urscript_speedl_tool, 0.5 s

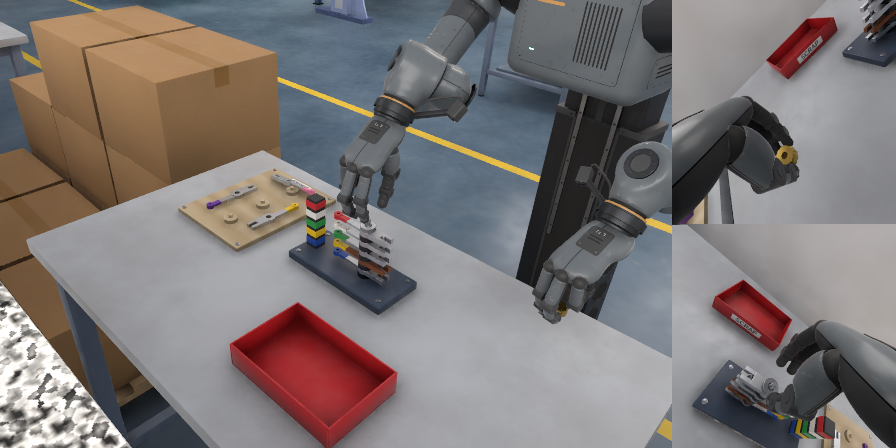R 65 465 769, 0 100 1, -70 1 -71, 36, tips 17 20 123, 26 73 125, 6 73 125, -13 40 67. L 333 543 628, -1 100 0, 82 1 57, 21, tips 16 -27 123, 25 -65 125, 6 -64 124, -14 -42 56. Base. Camera 619, 1 55 84, 100 -2 0

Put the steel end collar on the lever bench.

speedl(in_tool([-0.001, -0.002, 0.038, 0.00, 0.00, 0.00]), a=5) # right
rq_move(159) # right
set_thumb([0.000, 0.000, 0.000]) # right
set_index([0.000, 0.000, 0.000]) # right
set_middle([0.000, 0.000, 0.000]) # right
set_ring([0.000, 0.000, 0.000]) # right
speedl(in_tool([0.000, 0.000, 0.000, 0.00, 0.00, 0.00]), a=5) # left
rq_move(238) # left
set_thumb([0.000, 0.000, 0.000]) # left
set_index([0.000, 0.000, 0.000]) # left
set_middle([0.000, 0.000, 0.000]) # left
set_ring([0.000, 0.000, 0.000]) # left
set_base([0.000, 0.000, 0.000])
